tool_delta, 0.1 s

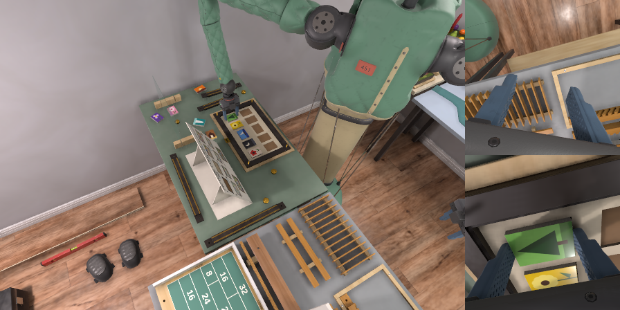R 0 1243 1121, 9 98 -18, 89 0 46, 67. L 764 934 324, 0 100 0, -2 0 -100, 58. Base. Camera 1267, 0 83 56, 100 -1 0

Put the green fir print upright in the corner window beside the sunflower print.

R500500500500500500515 L500500500
